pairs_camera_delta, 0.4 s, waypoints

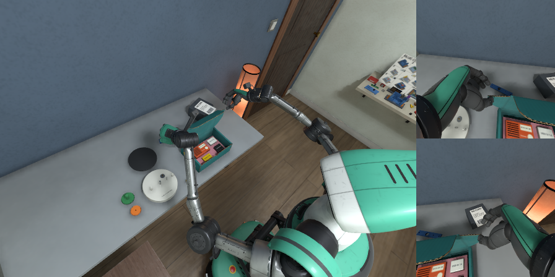R 100 -180 1048, -65 57 50, -24 -78 57, 28, tips 15 25 125, 24 68 125, 6 68 125, -10 40 66, -21 39 60. L -149 -23 881, 7 11 99, 93 36 -10, 29, tips 16 -25 124, 24 -68 126, 6 -68 125, -10 -40 66, -21 -39 60. Base. Camera 904, 15 -61 -78

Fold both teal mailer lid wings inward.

R: position x=-22 y=+37 z=+19 rotation rx=-0.1 ry=+0.4 rz=-0.3 grip=+1 thumb thumb_x=+0 thumb_y=+0 thumb_z=+0 index index_x=+0 index_y=+0 index_z=+1 middle middle_x=+0 middle_y=+0 middle_z=+0 ring ring_x=+0 ring_y=+0 ring_z=+0 little little_x=+1 little_y=+0 little_z=+0 | L: position x=+8 y=+18 z=+40 rotation rx=-0.4 ry=-0.5 rz=-0.4 grip=+1 thumb thumb_x=+0 thumb_y=+0 thumb_z=+0 ring ring_x=+0 ring_y=-1 ring_z=-1 little little_x=+0 little_y=+0 little_z=+0 | base forward=+0 left=+0 turn_left=+0.0
